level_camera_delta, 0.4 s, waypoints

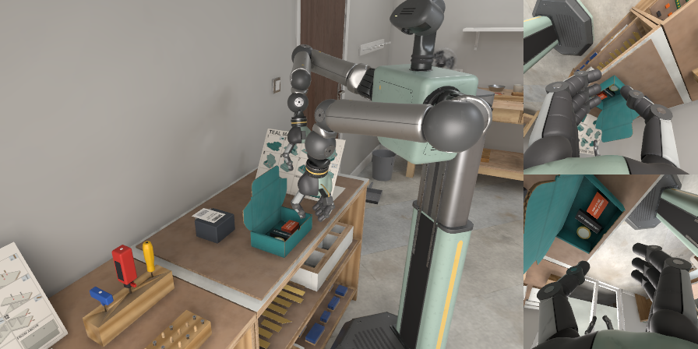R 132 537 1295, 4 97 -25, 98 0 18, 63, tips 0 -41 144, 23 40 146, 0 40 147, -23 40 146. L 123 535 939, -5 97 25, -98 0 -21, 28, tips 0 24 145, 23 -22 147, 0 -22 147, -23 -22 147. Base. Camera 1654, -1 40 92, 100 3 0

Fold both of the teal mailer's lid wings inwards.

R500500502500500500501t500500500i500500500m500501500r500501500 L500500502500500500500t500500500i500500500m500500500r500499500 B501519464
